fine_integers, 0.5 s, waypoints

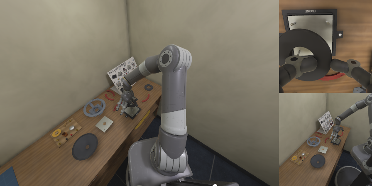R 527 146 122, -7 9 -99, -60 79 12, 22, tips 0 -27 160, 30 106 171, 0 19 160, -30 101 173. Base. Camera 16 141 864, 64 -13 -75, -20 -98 0
52678,14612,12162,9886,-29357,-1737,2179,0,-2650,16025,3034,10604,17129,0,1859,15966,-3034,10120,17286,0,0,0

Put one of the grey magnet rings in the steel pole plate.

48674,16447,8924,10816,-28898,-2129,729,0,-448,14527,3034,10012,17406,0,-745,14465,-3034,9718,17550,24,-1,1
